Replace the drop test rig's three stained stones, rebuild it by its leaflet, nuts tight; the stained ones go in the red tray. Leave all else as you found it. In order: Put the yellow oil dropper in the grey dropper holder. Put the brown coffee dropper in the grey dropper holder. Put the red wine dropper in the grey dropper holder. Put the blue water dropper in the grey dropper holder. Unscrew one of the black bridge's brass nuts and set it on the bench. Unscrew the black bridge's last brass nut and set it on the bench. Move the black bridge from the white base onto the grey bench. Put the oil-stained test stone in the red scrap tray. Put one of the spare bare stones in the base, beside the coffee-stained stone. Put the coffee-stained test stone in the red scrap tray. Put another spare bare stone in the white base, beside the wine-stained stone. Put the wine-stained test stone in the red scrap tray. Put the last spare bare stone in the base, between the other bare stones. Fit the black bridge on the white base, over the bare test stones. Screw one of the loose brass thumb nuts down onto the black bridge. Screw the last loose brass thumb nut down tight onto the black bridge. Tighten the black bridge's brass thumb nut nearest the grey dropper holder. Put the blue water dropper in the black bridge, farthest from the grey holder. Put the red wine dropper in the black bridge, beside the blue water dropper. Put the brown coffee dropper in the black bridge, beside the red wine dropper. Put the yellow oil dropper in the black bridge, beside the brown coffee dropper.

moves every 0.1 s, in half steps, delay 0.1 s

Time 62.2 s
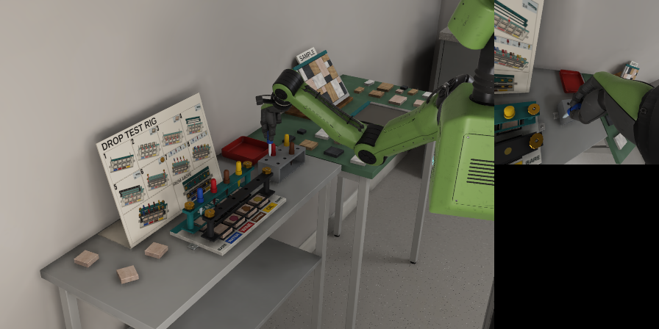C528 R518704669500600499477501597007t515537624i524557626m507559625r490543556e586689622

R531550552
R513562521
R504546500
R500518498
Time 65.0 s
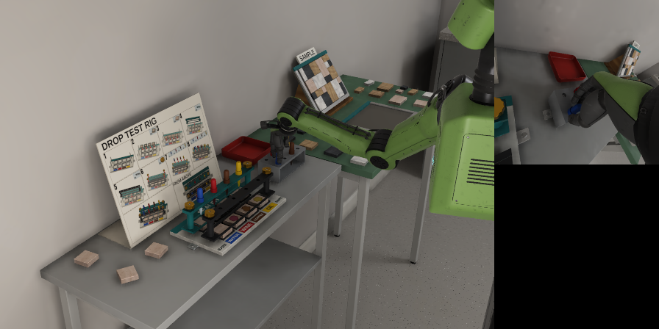C528 R524728679500600500486500599024t515528625i524567626m507567625r490541564e593694622

hold
R500478500500502500500
R500456502500506500500
R500444502500506500500
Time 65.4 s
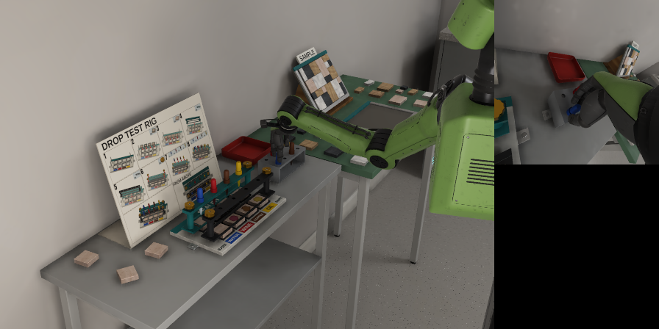C528 R524726680500600500487500599024t515527625i524566626m507567625r490540566e593694622

R500452502500506500500
R500470502
hold
hold
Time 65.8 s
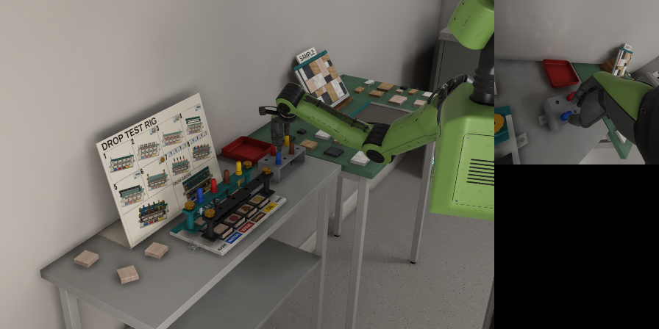C528 R524718680500600500491500600024t515527625i524566626m507567625r490540566e591691624

hold
Rt500499500i500502500m500499499
Rt500491501i499512502m499491494
Rt500477502i497526502m498481478
Rt500467499i493532498m499481463
Rt500471496i493525495m502490462
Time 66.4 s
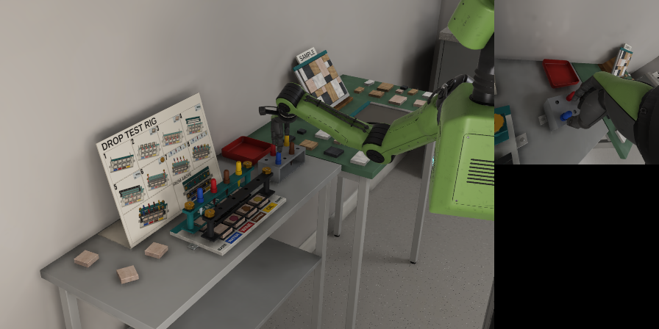C528 R524718680500600500491500600036t515517626i523581628m504555616r490540566e591690624

Rm501496474
Rt500492498m500499489
Rm500499496
hold
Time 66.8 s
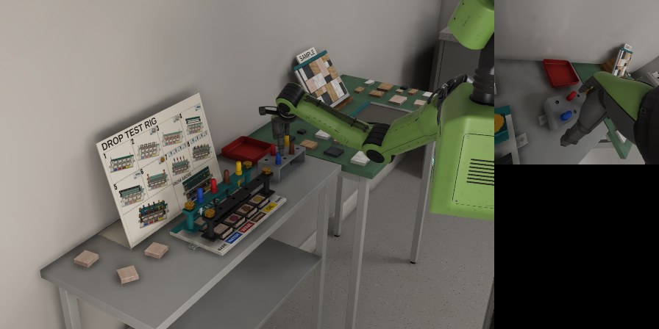C528 R524718680500600500491500600071t515488623i516605624m506544576r490540566e591690624

Rm500500499
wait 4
R492492469500492500500t500507502i499486502
R482486437500482500500t500512502i499482502
R473482412500472500500t500513501i499485501
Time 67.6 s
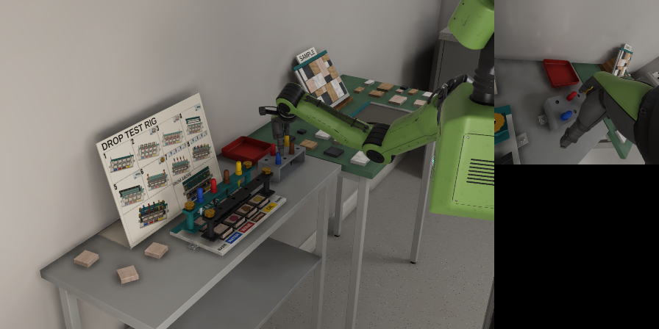C528 R524717678500600500489500599069t515489623i515602624m506544574r490540566e591691624

R469480408500468500500t500511500i500488500
R469482408500466500500t500509500i500489500
R469486412500466500500t500511500i500488500
R474508426500470500500t500510500i500495500
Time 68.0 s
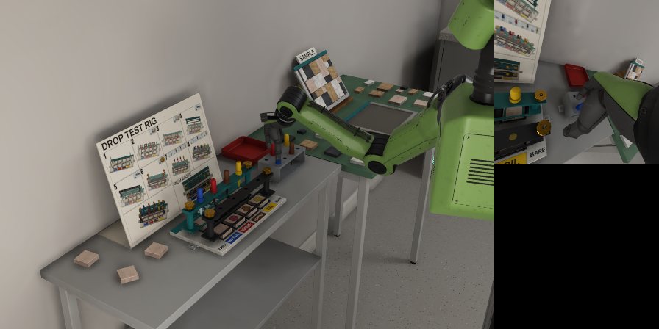C528 R518713660500600501468499595043t515505625i515581625m506544574r490540566e591697618

R479532445498476500500t500509500i500496500
R488550469498484500500t500504500i500499500
R495550488i501493499m500500499
R498532498500496500500t500502500i500498500m501500500
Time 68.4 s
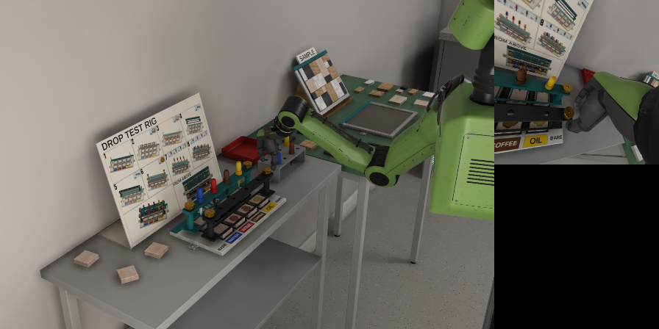C528 R514718649500600500452500588029t515516625i515575626m506544574r490540566e591702611

Ri500499500m500500501
Rt500507499i500496499m500500499r500500499
Rt500503500i500501500m499500500r500500501
R500500500r500500501
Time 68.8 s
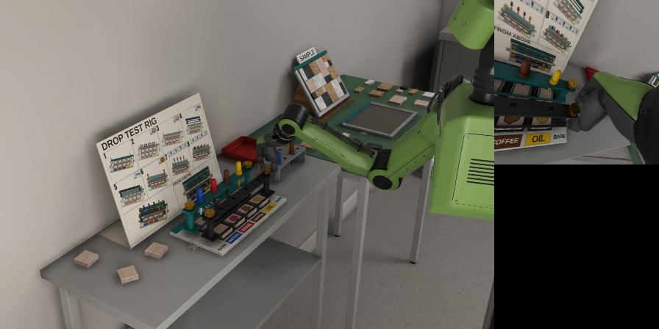C528 R514722649500600500450500587024t515519625i515571625m506543574r490540565e593703610

Rm500500501
Rt500506500i500496500
hold
Rt500506500i500495500
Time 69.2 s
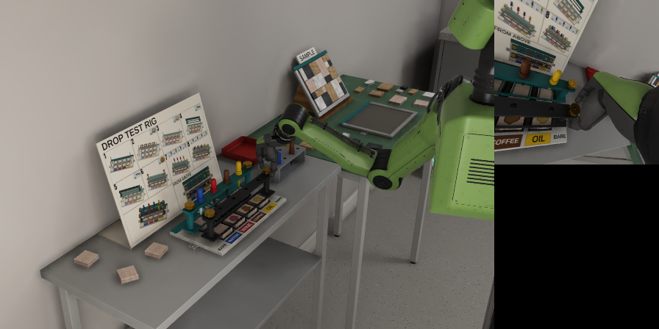C528 R514722649500600500450500587022t515521625i515572625m506543574r490540566e593703610

Rt500505500i500495500
Rt500505500i500495500
Rt500505500i500495500
Rt500504499i500496499r500500499
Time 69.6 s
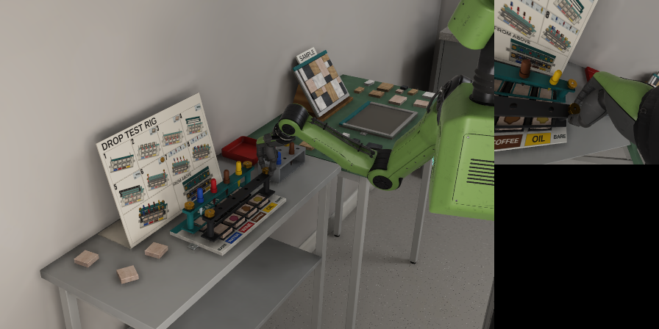C528 R514722649500600500450500587012t515528625i515567626m506543574r490540566e593703610

Rt501508497i501492497m500500497r500500497
Rt501512496i501489496
Rm500500497r500500497
Rm500500497r500500497
Rm500500497r500500497
Rt501508498i501493499m500500497r500500497
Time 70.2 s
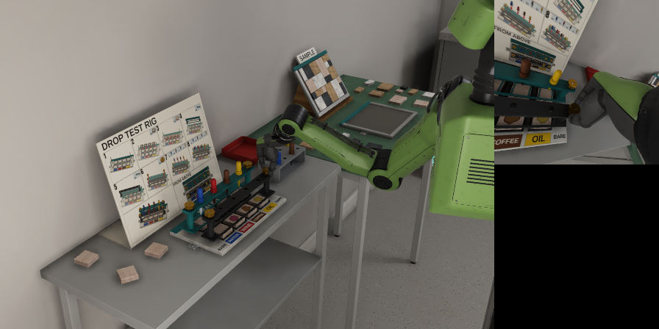C528 R514722649500600500450500587011t515529624i515566625m506544570r490540561e593703610

Rt501505499i501496499m500500497r500501497
Rm500500497
hold
Rm500501500r500501501
hold
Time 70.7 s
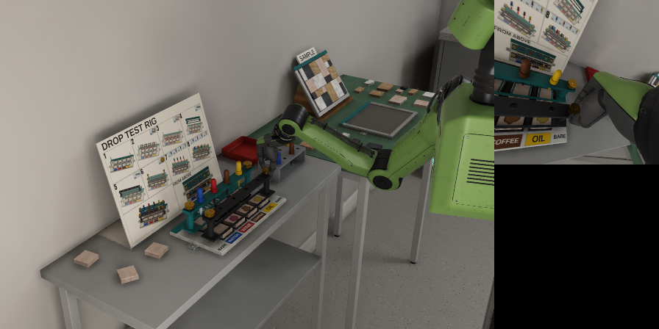C528 R514722649500600500450500587012t515529624i515566625m507544566r490542559e593703610

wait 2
Ri501494499m500500501r500500501
Rt500496500i500504500m500500502r500499502
Rt500495500i500505500m500500503r500499503
Rt501496500i499504500m500500503
Rr500500502
Rt502499500m500500502
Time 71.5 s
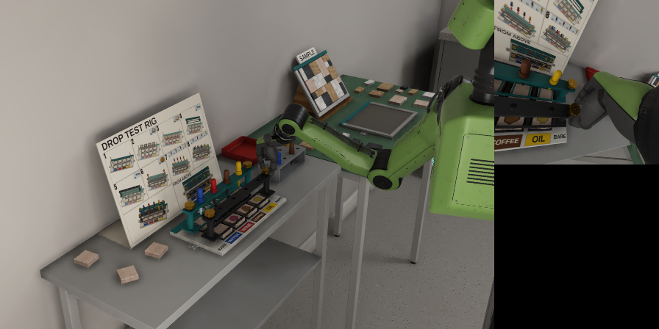C528 R514722649500600500450500587019t515524624i515571625m507544570r490541562e593703610

Rt501501500i499499500r500500502
Rt500506499i500494499m500500502
Rt500513498i501488498
Rt500516497i502485497
Rt497513497i502487497
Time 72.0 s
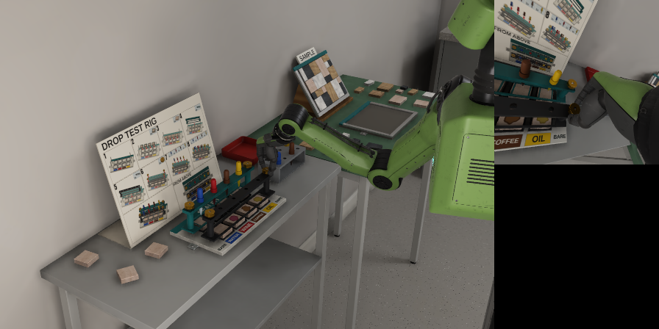C528 R514722649500600500450500587011t516529624i515566625m507544572r490541564e593703610

Rt497513497m500500501r500500501
Rt497513497i504487497
Rt497514496i505487496
Rt496515497i505486496
Rt495516497i504485496
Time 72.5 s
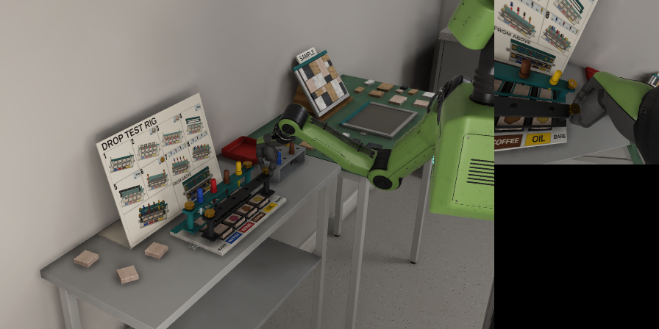C528 R514722649500600500451500587010t513530624i519565625m507544573r490541565e593703610

Rt495517497i503485496
Rt498518497i502484496
hold
Rt495502500i503498500
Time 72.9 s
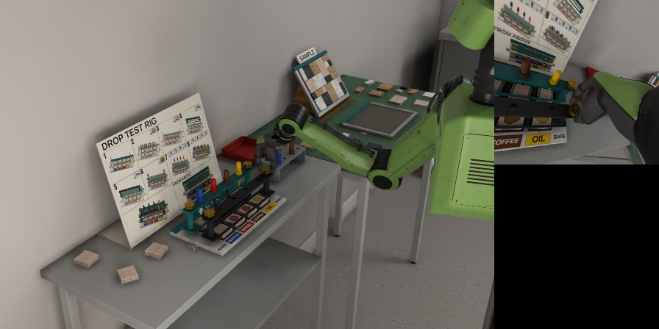C528 R514722649500600500451500587003t503534625i528561625m507544573r490541565e593703610

Rt494499500i504501500
Rt495497500i503502500
Rt501495500i499505500
Rt509492500i491508500
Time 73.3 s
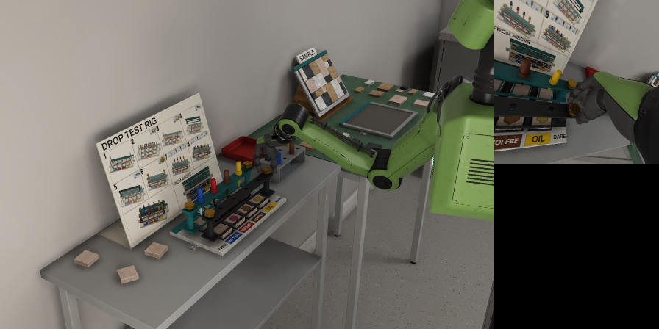C528 R514722649500600500451500587005t497533625i532562625m507544573r490541565e593703610

Rt515492500i485508500
Rt516494500i486505500
Rt510501499i492498499
Rt504509498i498491498
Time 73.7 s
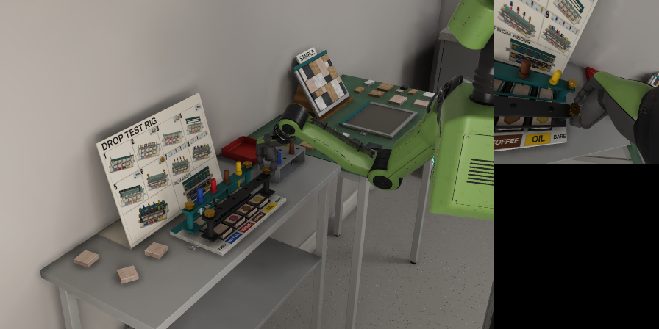C528 R514722649500600500450500587018t514525625i516571625m507544573r490541565e593703610

Rt501514497i501485497
Rt497513497i502486497
hold
Rt497512497
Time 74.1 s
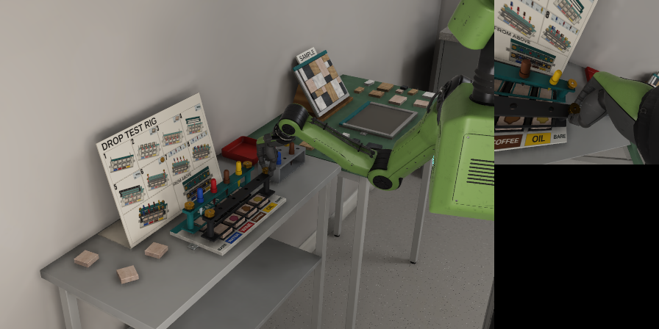C528 R514722649500600500450500587011t515529624i515565625m507544573r490541565e593703610

Rt498513497i503488497
Rt498514497i504488497
Rt497514496i504487496
Ri503487496
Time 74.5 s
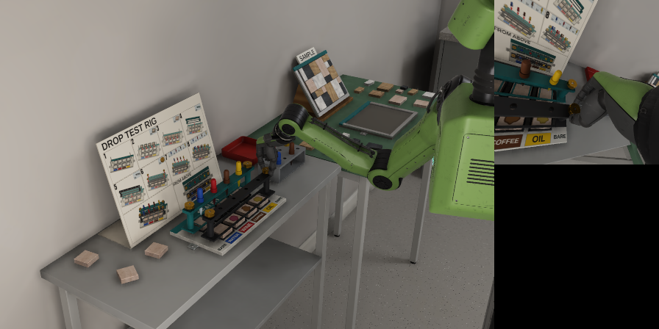C528 R514722649500600500451500587010t512530625i518565625m507544573r490541565e593703610

Rt498514497i502487496
Rt499514497i501487496
Rt498500500i502500500
Rt498497500i503503500
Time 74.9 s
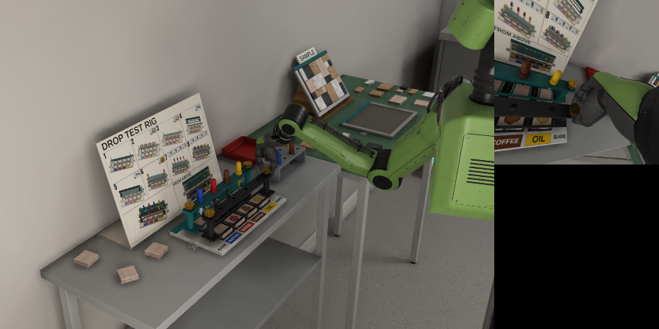C528 R514722649500600500451500587008t508531624i522564625m507544573r490541565e593703610

Rt497496500i502505500
Rt499496500i500504500
Rt503496500i496503500
Rt508497500i493502500
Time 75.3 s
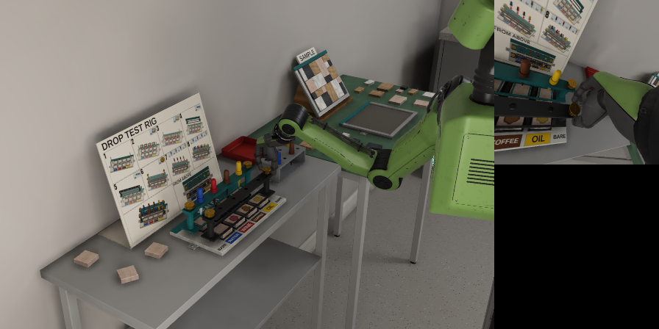C528 R514722649500600500451500587016t506526624i523569625m507544573r490541565e593703610

Rt510498500i492502500
Rt507501500i495499500
Rt503507499i498493499
Rt501514498i501487498
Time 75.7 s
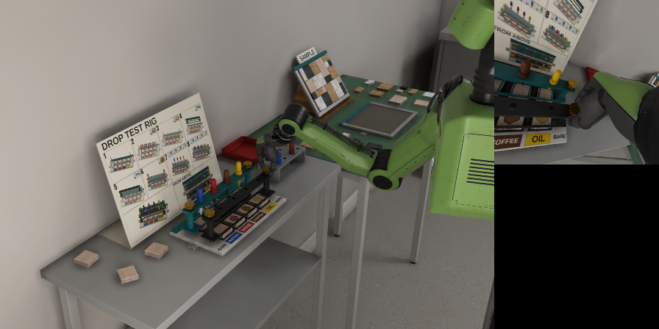C528 R514722649500600500450500587017t516525624i515570625m507544573r490541565e593703610

Rt501515497i502485497
Rt497513497
hold
hold
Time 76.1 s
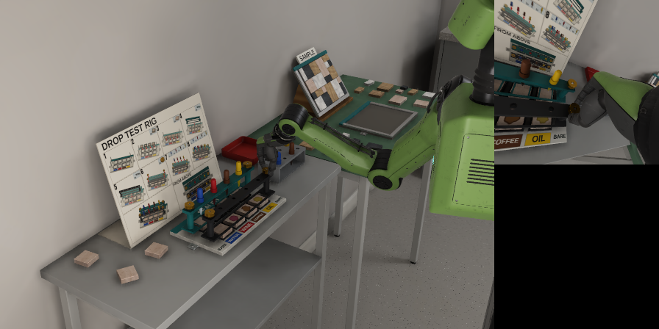C528 R514722649500600500450500587011t515529624i515565625m507544573r490541565e593703610

hold
hold
hold
Rt499513496i503488496
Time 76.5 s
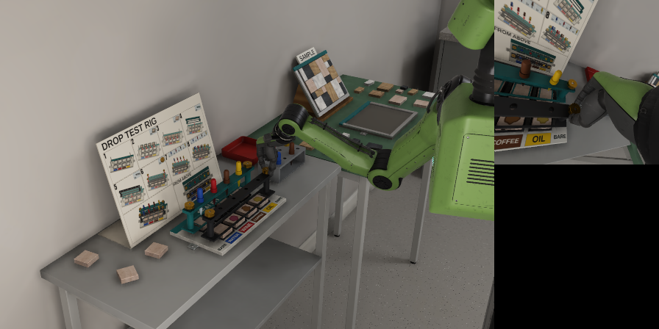C528 R514722649500600500451500587011t514529624i515565625m507544573r490541565e593703610

hold
hold
Rt502510498i500491498
Rt501501499i499500499
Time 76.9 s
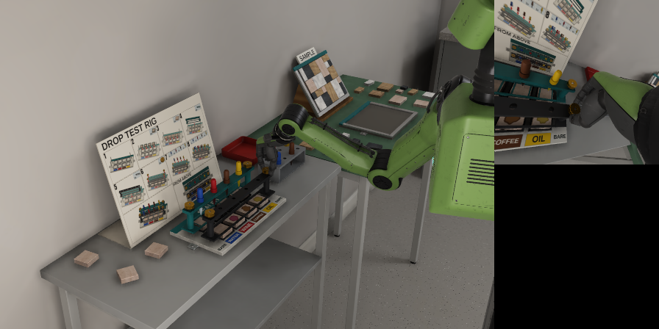C528 R514722649500600500451500587010t513529624i517565625m507544573r490541565e593703610

Rt501495500i500506500
Rt500495500
Ri500504500
Rt501498500i499501500
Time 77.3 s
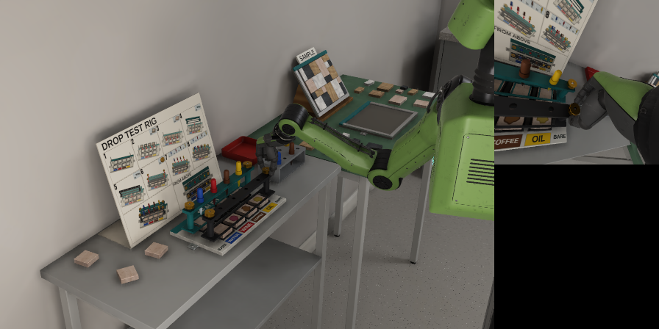C528 R514722649500600500450500587017t513525624i517570625m507544573r490541565e593703610

hold
Rt499500500
Rt500499500m500500501
Rt501499500i499500501r500499501
hold
R500500498t501491500i499508500
R502500494t501483500i500516500
R504500492t500484500i500515500
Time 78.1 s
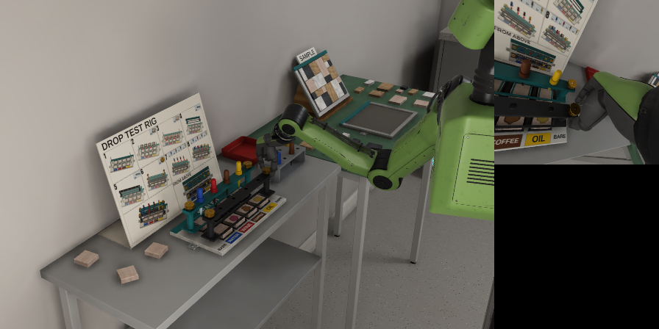C528 R514722649500600500450500587027t515518624i515576625m507544574r490540566e593703610

R507498490
R507498490
R505500490t500499500
R505500490
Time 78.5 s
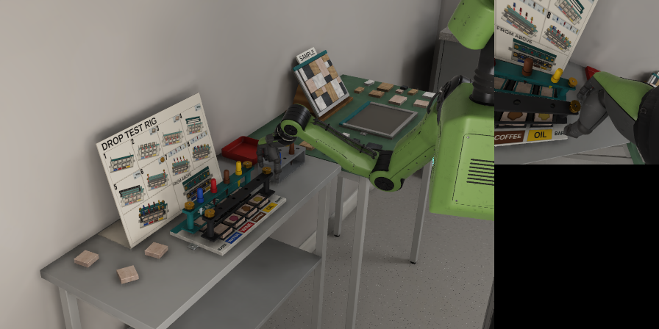C528 R516722647500600500450500587046t515505624i515588626m507544574r490540566e594704610

R505500490500498500500
R505498490
R507500488
R503500482500496500500
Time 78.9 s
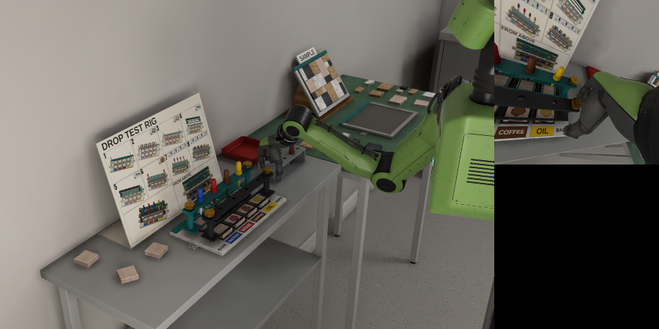C528 R516722645500600500450500586046t515505624i515588625m507544574r490540566e595705609

R496500468500488500500
R498498458500486500500
R517500455500490498500
R534500466500500498500i500492501
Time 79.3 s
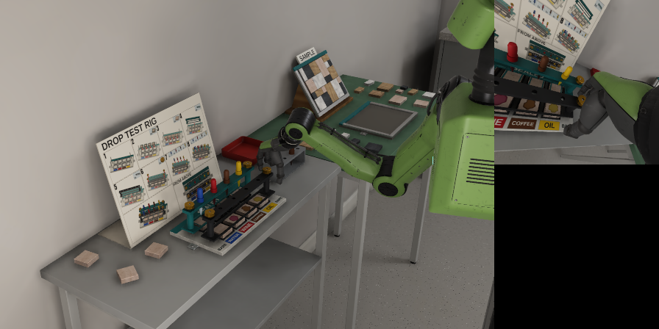C528 R516722639499600500444500583050t515505624i515596625m507544574r490540566e596707607

R545500491500512500500i499489501
R539500520500520498500i498489500
R520500543500520498500i497496500
R489500545500512500500i498501500
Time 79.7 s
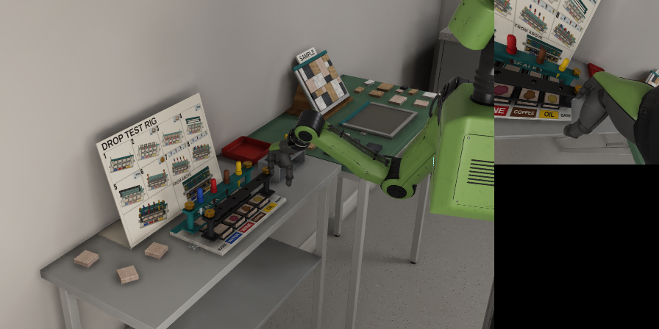C528 R524722638500600500450500586044t515505624i516584625m507544574r490540566e601708607

R464500530500500500500i499504500
R458498506500490500500i500506500
R463498478500482500500i502506500
R482498459500480500500i503501500
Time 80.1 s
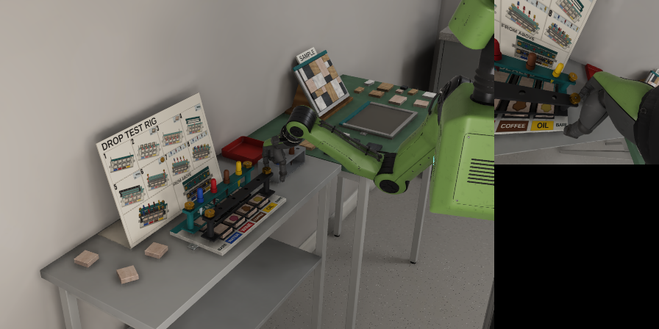C528 R518722643500600500449500586048t515505624i513591625m507544574r490540566e597705609

R511498453i503496500
R534498464500498500500i502492501
R545500491500510500500i500489501
R539500518500518500500i497488501
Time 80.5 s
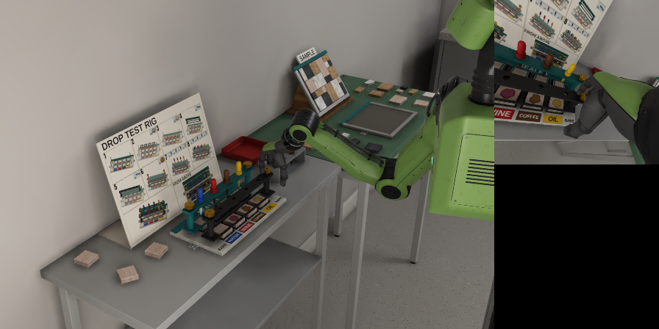C528 R519721636500600500444500583049t515505624i520594625m507544574r490540566e598708606

R524504541500520498500i495493500
R495502548500514500500
R466500532500502500500i498503500
R454498505500490500500i499506500
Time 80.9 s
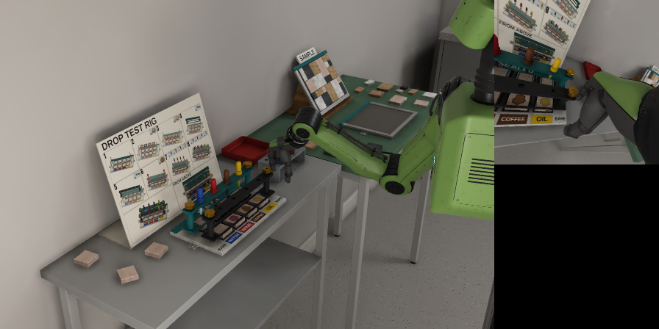C528 R522722643500600500453500588042t515505624i515580625m507544574r490540566e600706609

R459498478500482500500i500507500
R480498457500480500500
R511498451i503496501
R536500462500498500500i503492501
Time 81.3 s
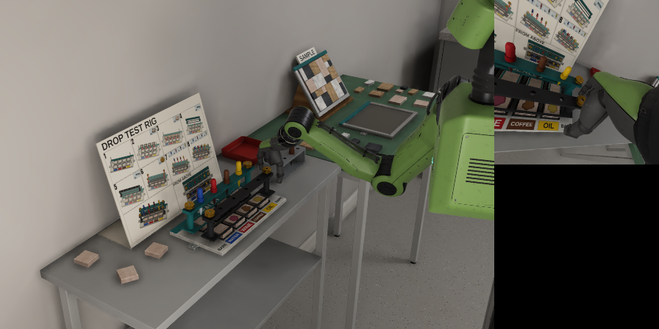C528 R516721639500600500444500583050t515505624i514596624m507544574r490540566e595706607

R547500489500510500500i500488501
R541500516500518500500i499488501
R522502541500520498500i496494500
R493500548500514500500i497500500
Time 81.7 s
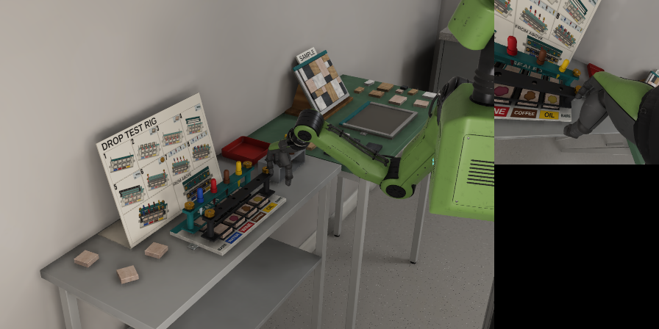C528 R523721638499600500450500586044t515505624i517583626m507544574r490540566e601708607

R464500532500500500500i497503500
R454500505500488500500i498506500
R463498476500480500500i501506500
R484498457500480500500i502501500
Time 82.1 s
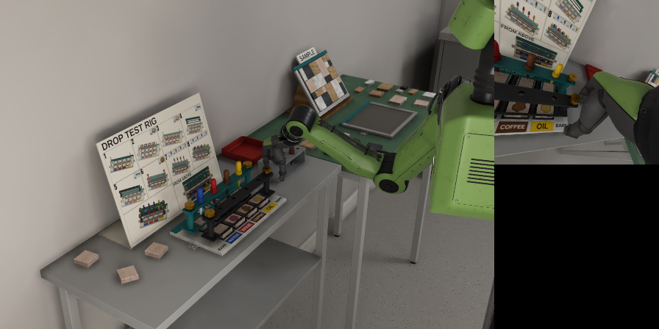C528 R518721644500600500449500586047t515505624i512590625m507544574r490540566e597705609

R513498453i503496501
R534500462500498500500i502492501
R545500487500510500500i500487501
R541500514500518498500i498486501
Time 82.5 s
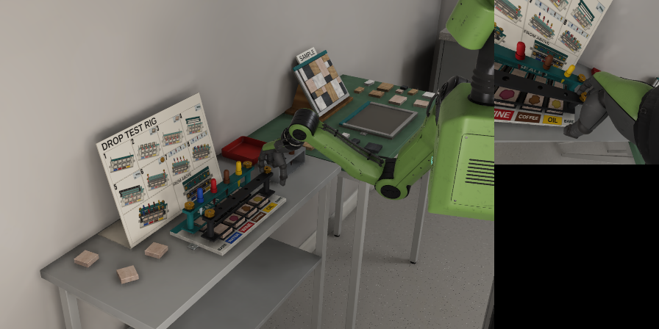C528 R519721636499600500444499583050t515505624i520596625m507544574r490540566e598708606

R526502542498522498500i494490500
R495502548i497499500
R466502532500502500500i498503500
R456500505500488500500i499505500
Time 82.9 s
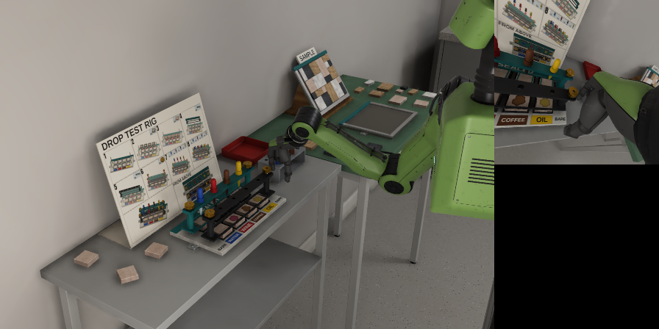C528 R522721643500600500453500588043t515505624i514581626m507544574r490540566e600706609

R463496476500482500500i501506500
R482498457500480500500i503501500
R513498453i504496500
R536498462500498500500i503492501
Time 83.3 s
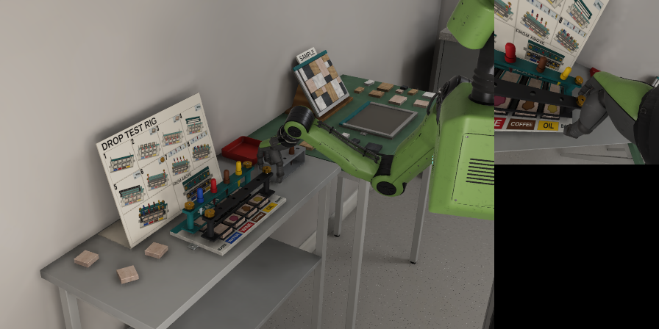C528 R516721640500600500444500583050t515505624i514596624m507544574r490540566e595706607

R547500487500510500500i500489501
R539500516500518500500i497489501
R524502541500520498500i494492500
R495502548500514500500i497500500
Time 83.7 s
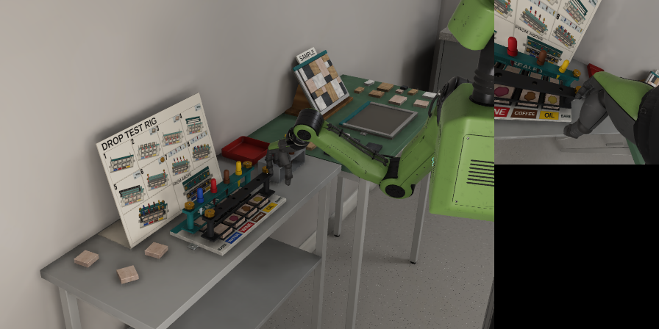C528 R523721638500600500450500586044t515505624i517583626m507544574r490540566e600708607

R466502532500500500500i498503500
R456500505500490500500i499504500
R463496476500482500500i501505500
R485496455500480500500
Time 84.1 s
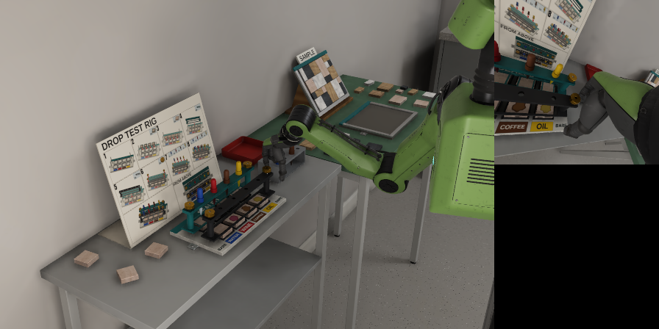C528 R518721644500600500450500586047t515505624i512589625m507544574r490540566e597705609

R513498451i503496501
R536500464500498500500i502491501
R547500489500510500500i500488501
R541502516500518500500i498490500
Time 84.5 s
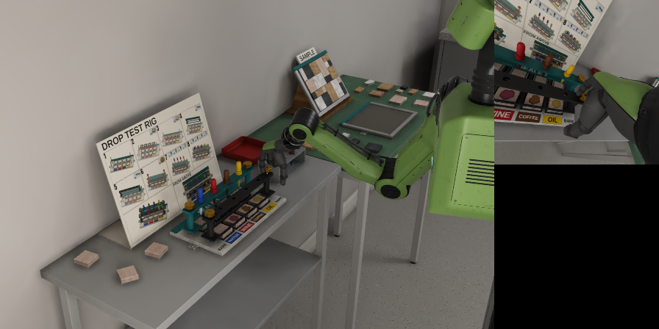C528 R519721636500600500444500583046t515505624i519589626m507544574r490540566e598708606

R518502539500520500500i498498500
R487502543i498502500
R462500528500500498500i499504500
R458498504500488500500i500504500
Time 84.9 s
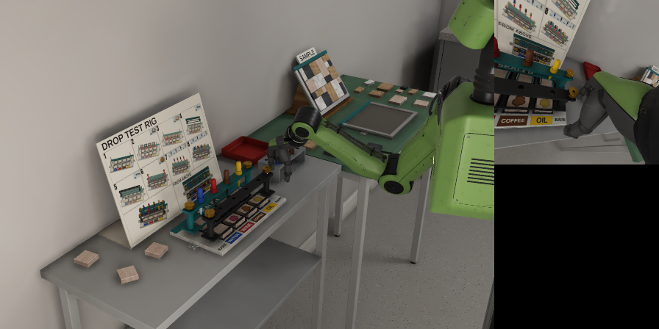C528 R522721643500600500453500588045t515505624i514586625m507544574r490540566e600706609

R467498476500482500500
R488500459500482500500
R517500455
R538500466500498500500i500495500
